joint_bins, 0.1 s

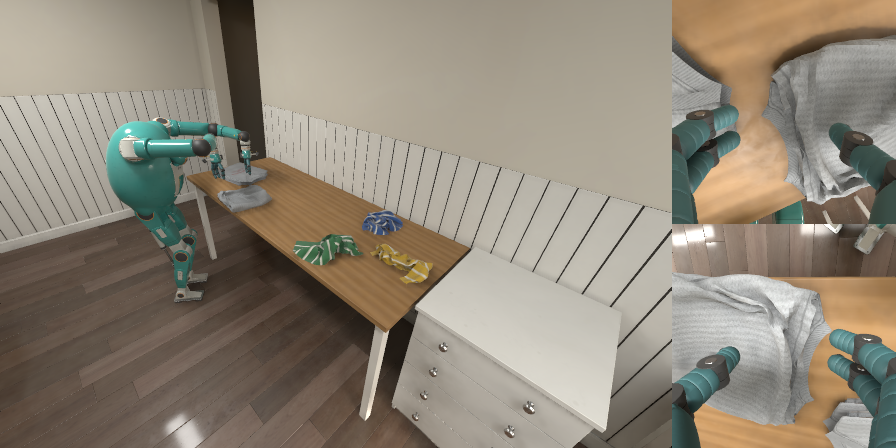R joints 96 30 -79 107 85 -94 -28, 370 -9 944, 12 -17 -98, -56 80 -21, 72, tips 0 -45 146, 12 44 147, -12 44 147. L joints 79 44 -63 79 -92 81 -32, 542 110 925, 3 -21 -98, 16 -97 21, 73, tips 0 46 145, 12 -44 147, -12 -44 146. Torso joints 486. Base. Camera 693 -1829 1666, 21 83 -52, 97 -22 5

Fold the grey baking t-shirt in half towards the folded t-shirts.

124 126 124 127 122 131 128 147 128 128 128 128 128 128 128 128 128 127 123 126 123 125 125 127 147 128 128 128 128 128 128 128 128 128 128 128 128 128
